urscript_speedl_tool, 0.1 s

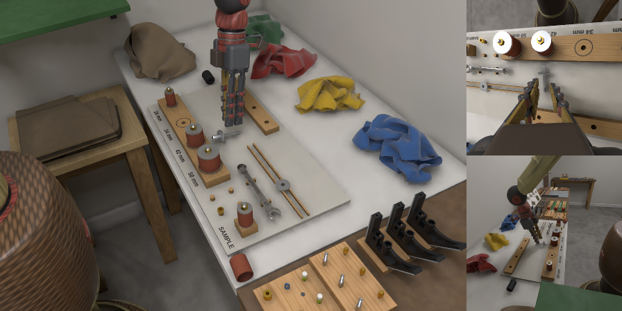R -55 632 804, -9 95 -29, -50 21 84, 24. Base. Camera 705, -5 69 72, 100 7 0

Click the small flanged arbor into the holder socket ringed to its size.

speedl(in_tool([0.001, 0.001, 0.100, -0.01, 0.02, 0.04]), a=5)
rq_move(225)
set_base([0.000, 0.000, 0.00])
